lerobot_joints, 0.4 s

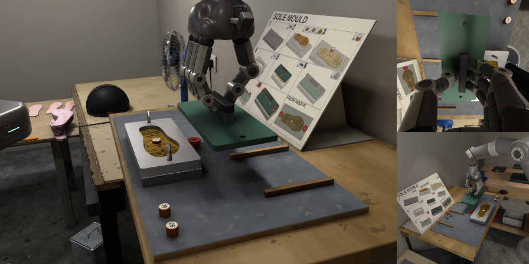R joints -28 30 -23 80 -14 88 123, 647 120 149, -2 -2 -100, -81 -58 3, 11, tips 0 -18 175, 30 16 178, 0 16 178, -30 16 178. Torso joints 688. Base. Camera 821 -501 332, -31 88 -36, 95 32 -3
{"j1.pos": -27.9, "j2.pos": 30.4, "j3.pos": -23.5, "j4.pos": 80.0, "j5.pos": -14.4, "j6.pos": 87.5, "j7.pos": 122.8, "grip.pos": 7, "thumb_x.pos": 0.0, "thumb_y.pos": -18.1, "thumb_z.pos": 174.6, "index_x.pos": 30.3, "index_y.pos": 16.5, "index_z.pos": 178.2, "middle_x.pos": 0.0, "middle_y.pos": 16.4, "middle_z.pos": 178.2, "ring_x.pos": -30.3, "ring_y.pos": 16.4, "ring_z.pos": 177.8, "t1.pos": 688.1, "forward.pos": 0.0, "left.pos": 0.0, "turn_left.pos": 0.0}

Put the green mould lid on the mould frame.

{"j1.pos": -35.2, "j2.pos": 16.3, "j3.pos": -24.7, "j4.pos": 100.1, "j5.pos": -16.3, "j6.pos": 79.5, "j7.pos": 130.6, "grip.pos": 0, "thumb_x.pos": 0.0, "thumb_y.pos": 15.6, "thumb_z.pos": 155.5, "index_x.pos": 30.3, "index_y.pos": -3.8, "index_z.pos": 169.8, "middle_x.pos": 0.0, "middle_y.pos": -3.8, "middle_z.pos": 169.8, "ring_x.pos": -30.3, "ring_y.pos": -2.8, "ring_z.pos": 169.6, "t1.pos": 688.3, "forward.pos": 0.0, "left.pos": 0.0, "turn_left.pos": 0.0}
